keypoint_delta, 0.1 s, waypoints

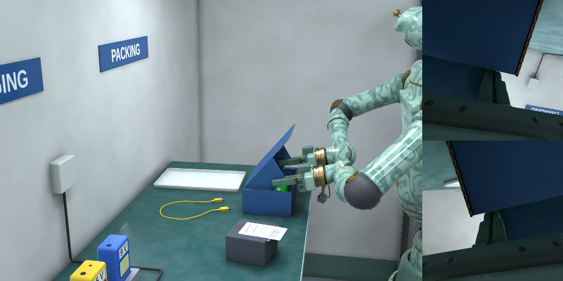R 243 559 1748, -95 19 24, -25 -2 -97, 3. L 195 559 1544, -96 19 20, -20 2 -98, 3. Base. Camera 670, 0 26 97, 100 2 0

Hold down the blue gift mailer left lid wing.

R502507503500498501498498492 L500507498501494506499495497 B500500500
